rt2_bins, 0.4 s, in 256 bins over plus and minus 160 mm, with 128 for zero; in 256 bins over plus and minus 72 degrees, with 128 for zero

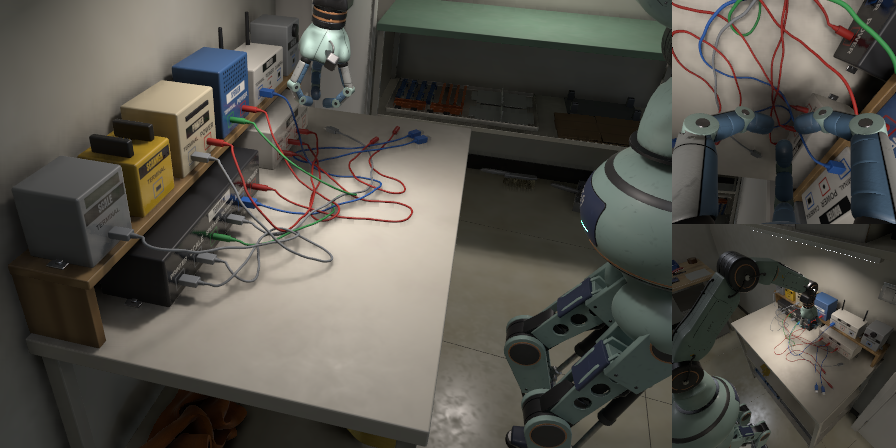R 610 -3 159, 12 -2 -99, 98 -14 12, 23, tips 0 -19 133, 17 10 133, -17 10 133. Base. Camera 334 1017 565, 18 -82 -54, -97 -24 4

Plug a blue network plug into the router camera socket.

0 128 128 128 128 128 128 214 128 128 128 128 128 128 128 128 128 129 78 128
